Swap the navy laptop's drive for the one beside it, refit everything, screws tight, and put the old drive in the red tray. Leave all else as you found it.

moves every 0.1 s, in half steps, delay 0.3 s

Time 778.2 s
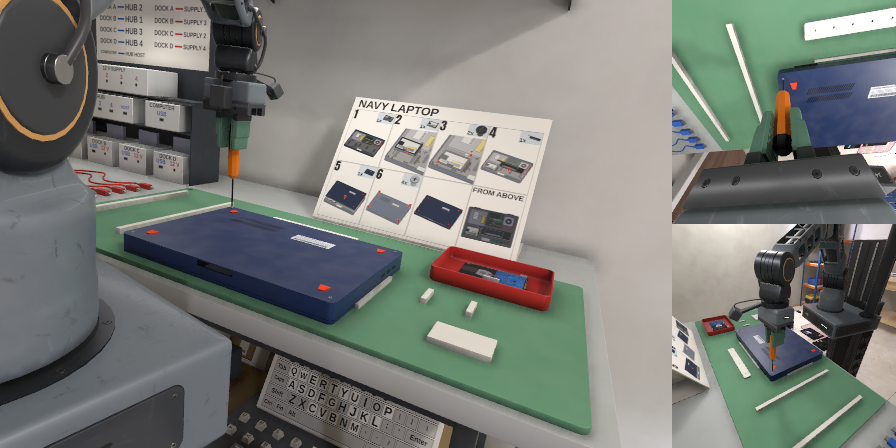C516 R458528452500600500594500467018e453451372

R500496500
R500492500
R500488500
R502488499
R502492499
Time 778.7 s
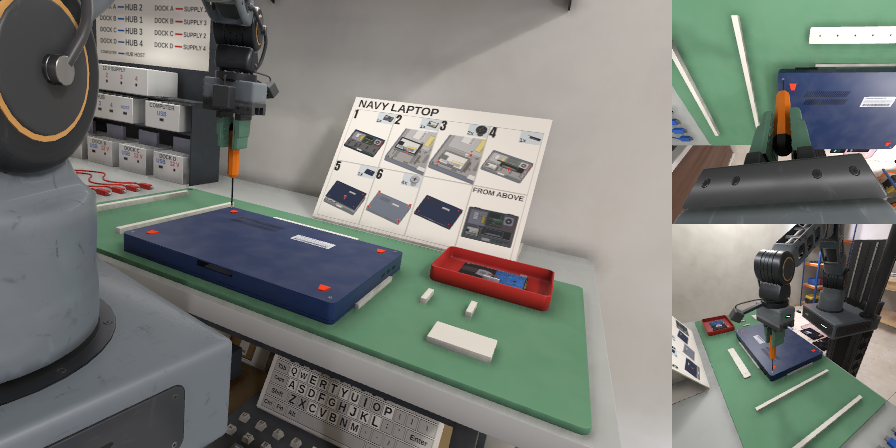C516 R458527452500600500595500469018e453450372

hold
hold
hold
R520498503500540500500
R544498505500580500500
R572498506500598500500
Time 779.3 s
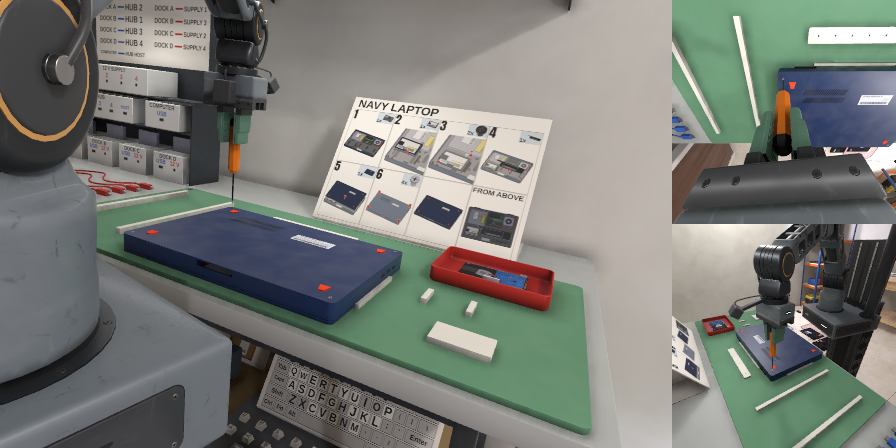C516 R458526452500600500595500470018e453450372

R589498508500598500500
R599496509500598500500
R599498509500596500500
R585508508500598500500
R566520507500598500500
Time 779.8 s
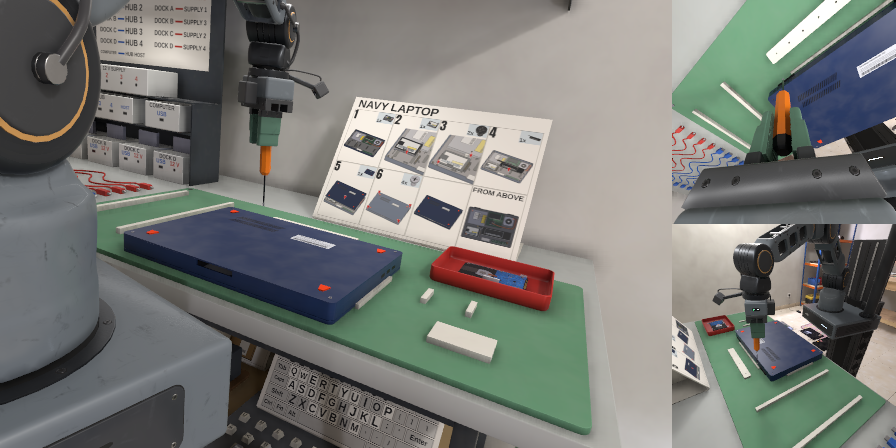C516 R477525454500600500543500410018e461453374

R542528509500598500500
R521526509500592500500
R507516505500558500500
hold
hold
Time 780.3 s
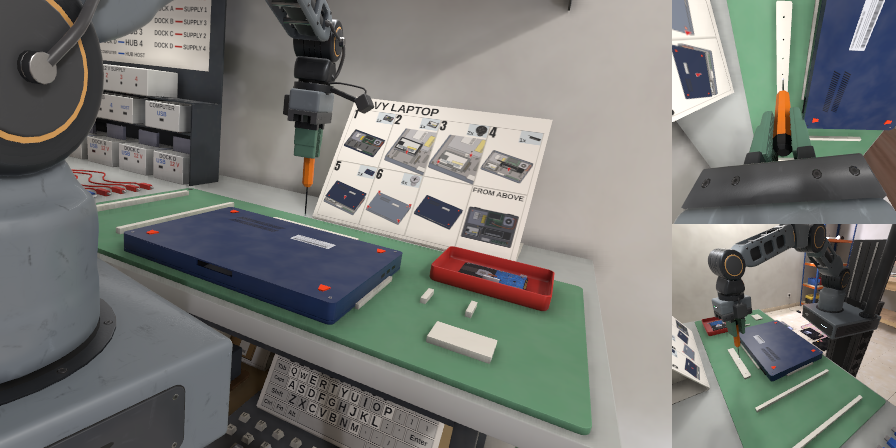C516 R492530456500600500458500409018e468461377

R499500498500500500500
hold
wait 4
R500504500
R500508500
R500510500
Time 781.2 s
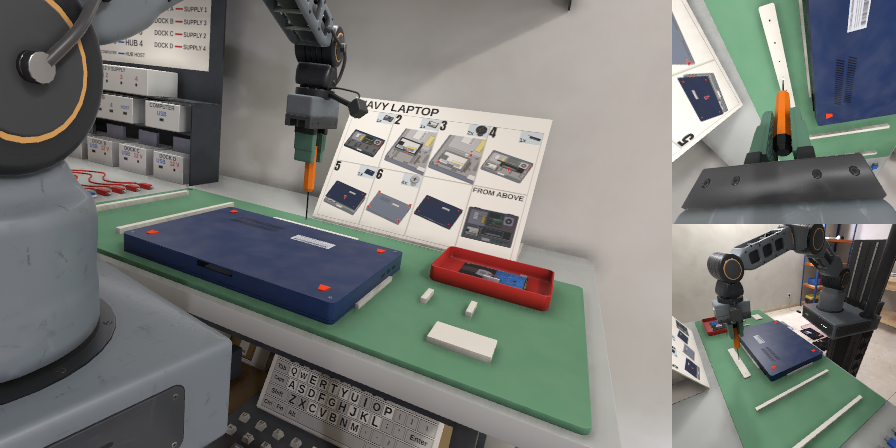C516 R492530456500600500449500414018e468461377

R500510500
R500508500
R500506500
hold
hold
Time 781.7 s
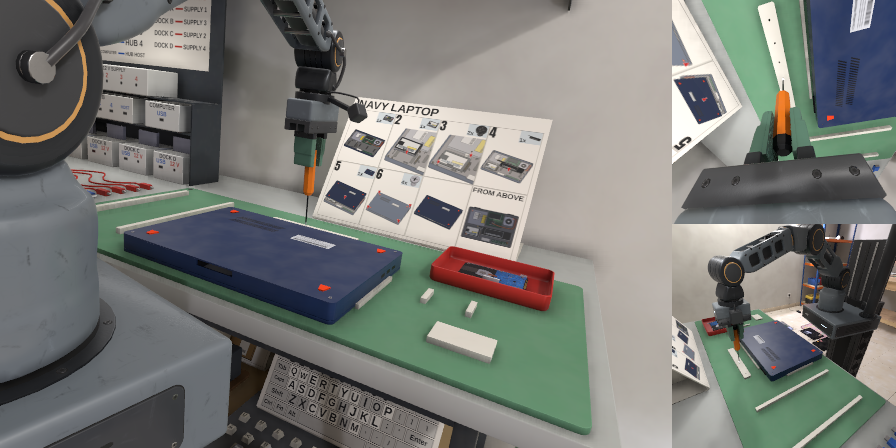C516 R492533456500600500449500414018e468462378

hold
R500500500
R500502500
R500504500
R500504500
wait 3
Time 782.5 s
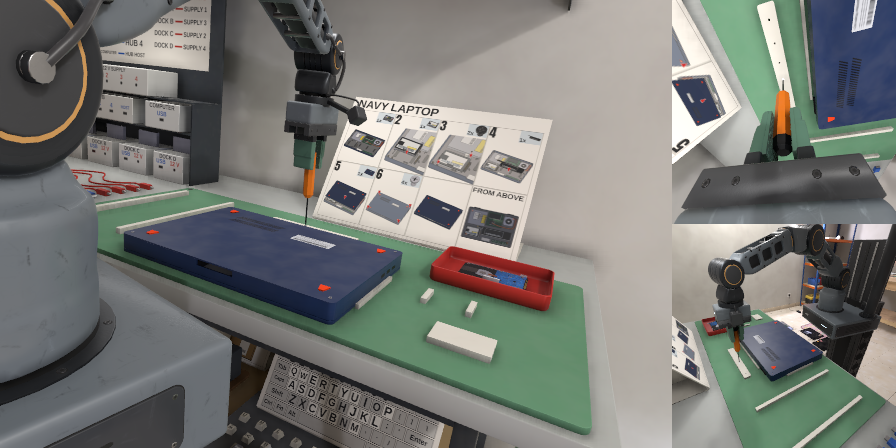C516 R492534456500600500449500414018e468462378

hold
R497498499
R495498498
R492498498
R491500496
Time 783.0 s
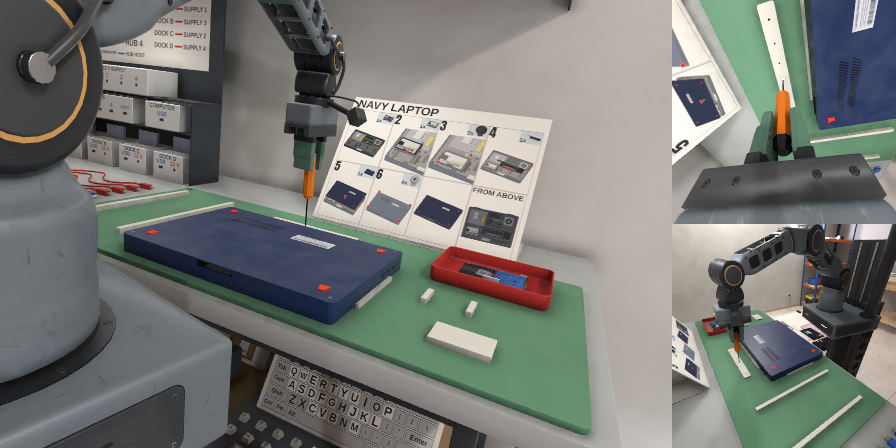C516 R492534456500600500449500414018e468462378

R491500496
R494494497
R494484497500508500500
R489464492500548500500
R482452487500590500500
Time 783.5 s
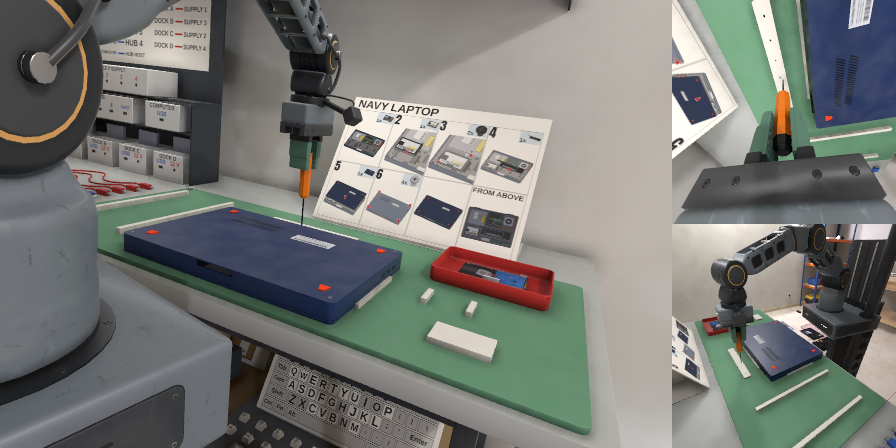C516 R490534455500600500449500414018e467460377

R465458469500612500500
R449476453500616500500
R438488443500616500500
R436496439499616503500
R436498435499616503500
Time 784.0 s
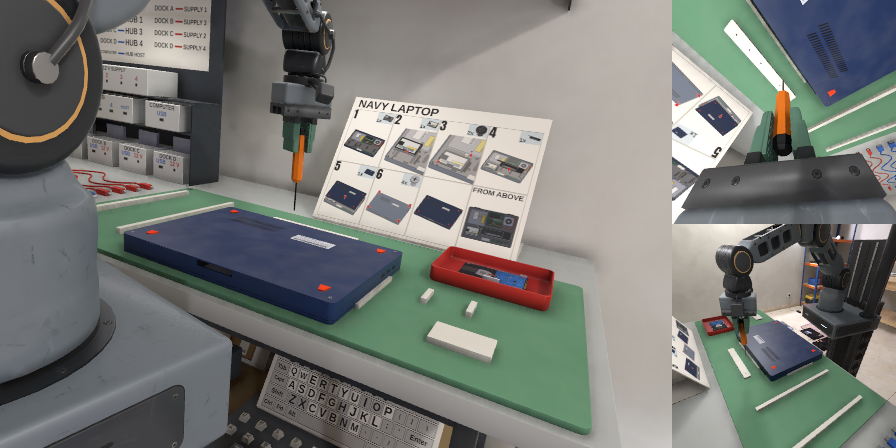C516 R486526452500600500412500452018e464453373

R435498433498616501500
R435498433498616501500
R433498434499616503500
R433498432501616502500
R431498429500618500500
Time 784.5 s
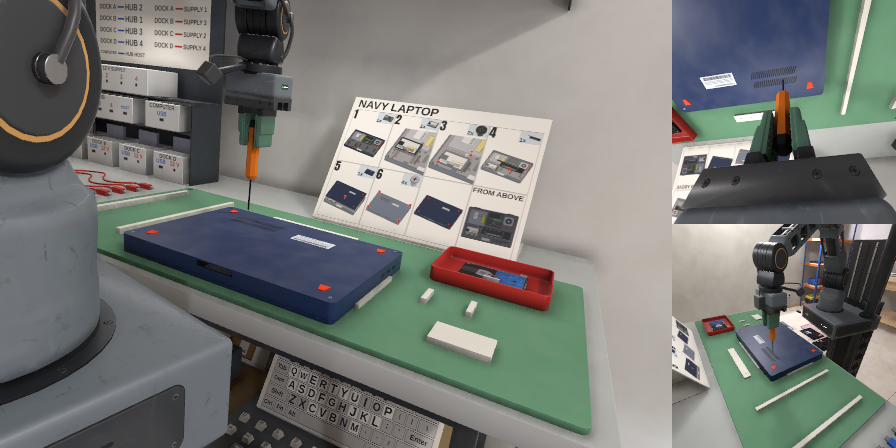C516 R467524434501600500421501562018e455437357

R429498430498618501500
R427498431499616503500
R428498432499616503500
R431500438498616501500
R447508454500618500500
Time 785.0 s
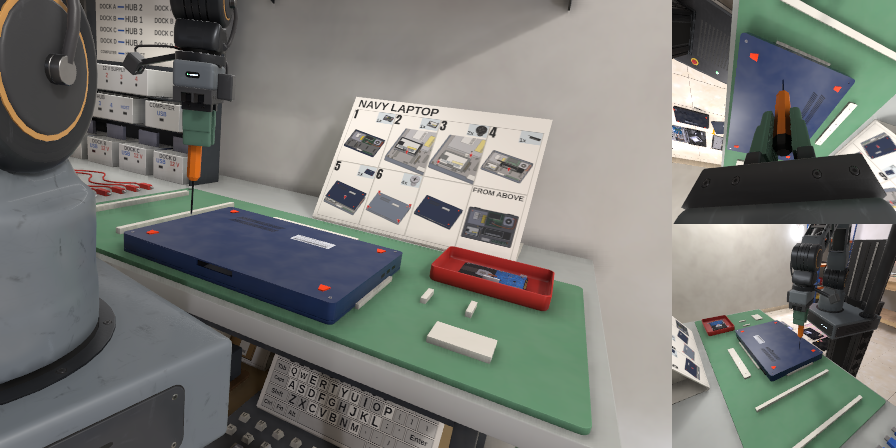C516 R449524416501600500515500599018e448429342

R464516472500610500500
R483514486499570503500
hold
R500500500500504500500
hold
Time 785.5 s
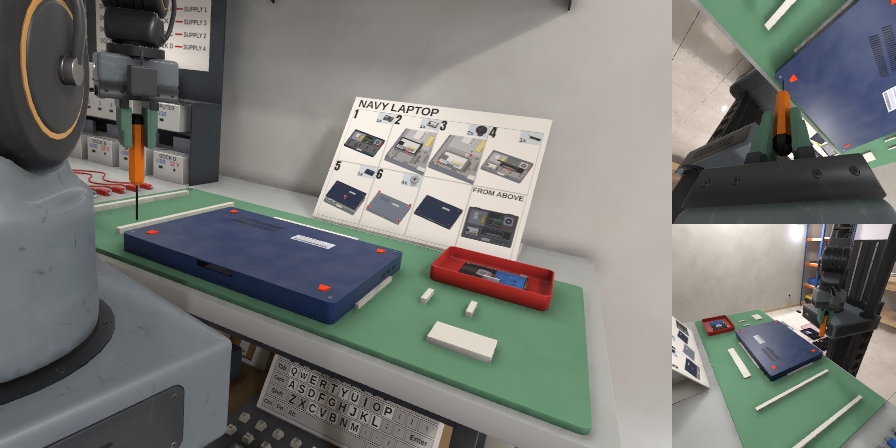C516 R435526404501600500592499540018e445426336

hold
hold
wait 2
R500506500
R500510500
R501512502
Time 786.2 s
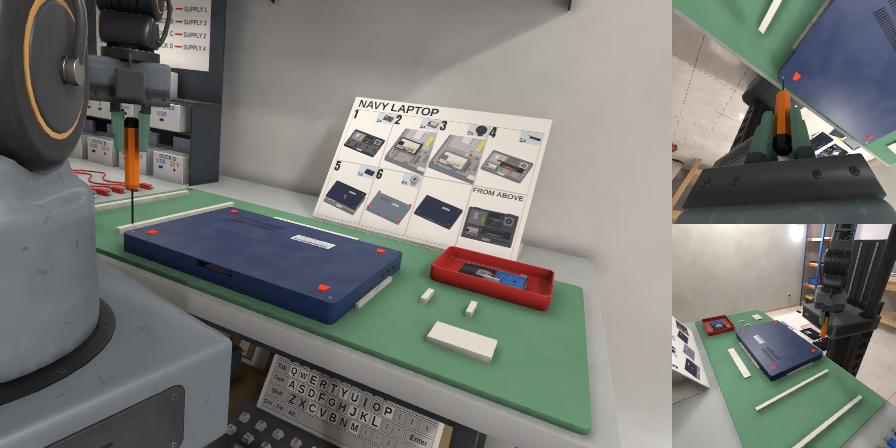C516 R434526404500600500593500536018e445426336

R503510501
R502508499
R500506500500492500500
R503504501500452500500
R506502503500406500500
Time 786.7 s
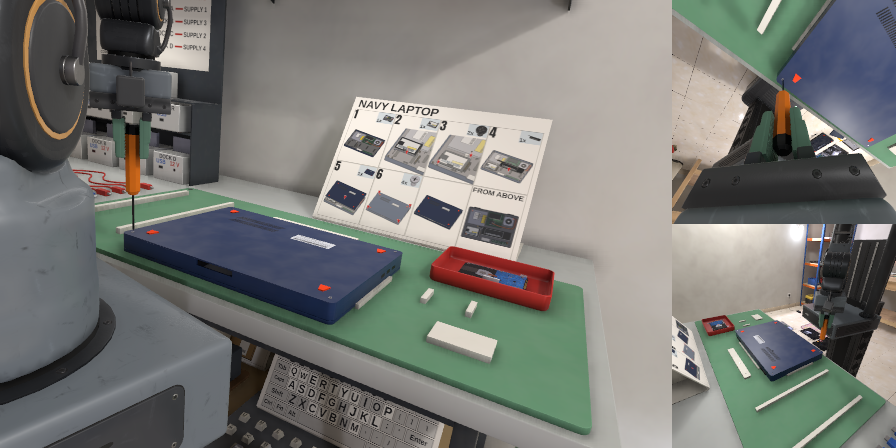C516 R435529404500600500593500536018e445427338

R507504505500382500500
R505504509500376500500
R503504510499374498500
R500504509501374497500
R499504507502376499500
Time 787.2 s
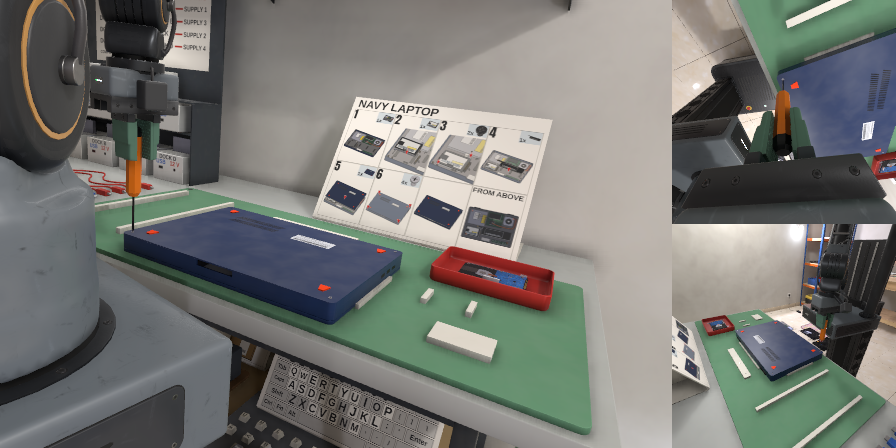C516 R436529405500600500541500591018e445427339

R498504508500376500500
R498504508499376498500
R494504506499376498500
R493504504500376500500
R492504502499374498500
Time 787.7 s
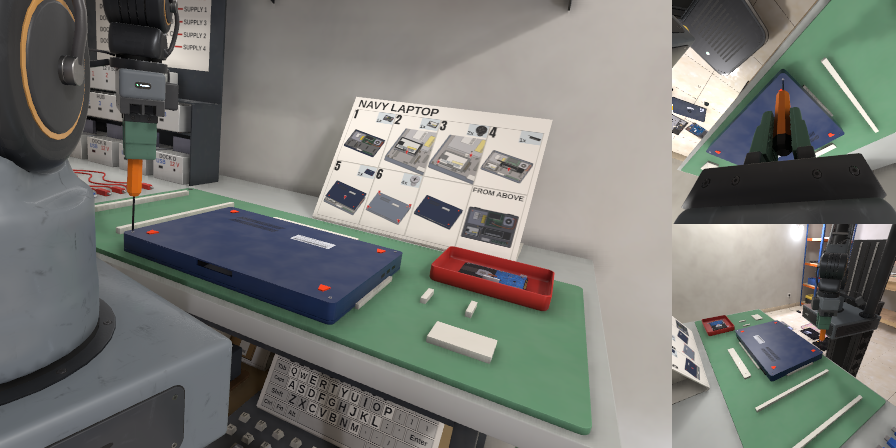C516 R435529408500600500435500576018e445428340

R491504500499374498500
R492504498499376498500
R494504497500376500500
R493504495500376500500
R494504494501376497500
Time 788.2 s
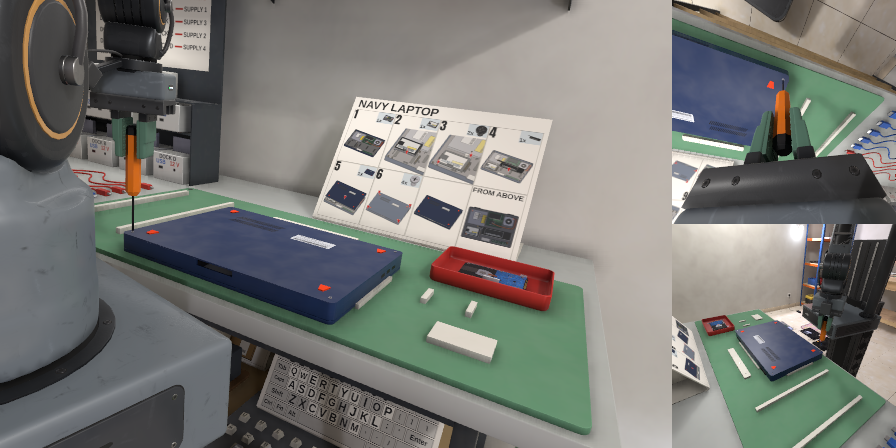C516 R433529408500600500403500475018e444428341

R495504491501376497500
R498504492499374498500
R500504491499374498500
R501504490499376498500
R504504491502376499500
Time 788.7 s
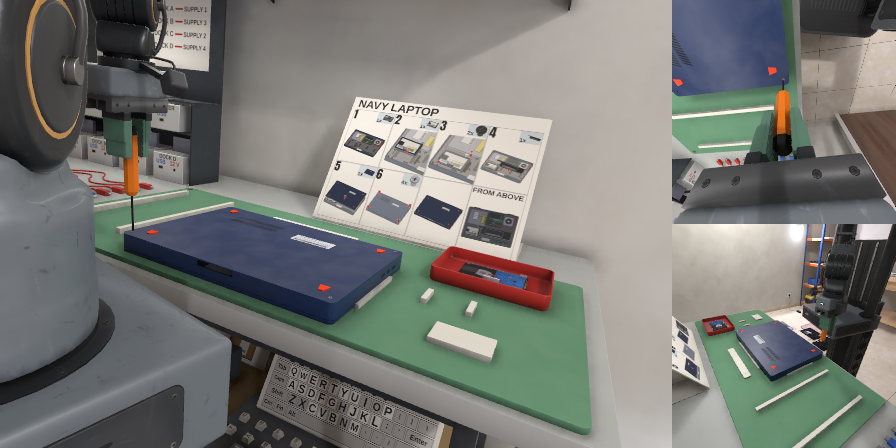C516 R432529407500600500469500405018e444428340

R507504492500376500500
R508504493499376498500
R509504495501376497500
R509504495501384497500
R506504499501426497500
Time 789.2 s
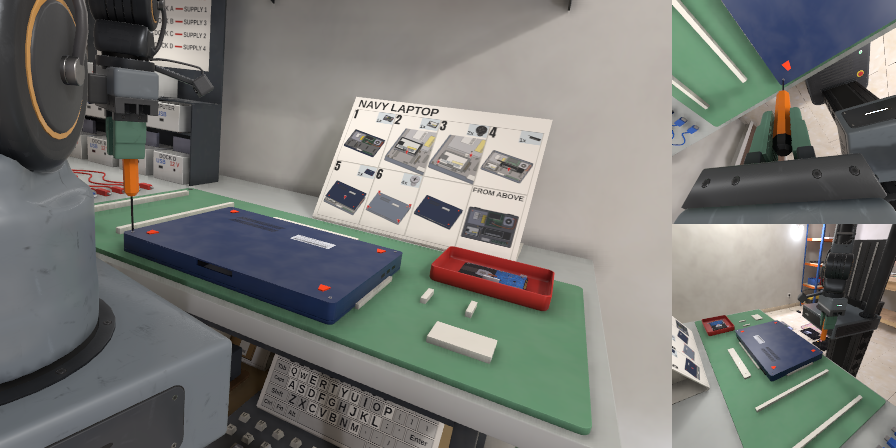C516 R432529405499600500580500440018e444427338

R503504501499470498500
hold
hold
R502500499
R500494500502508499500
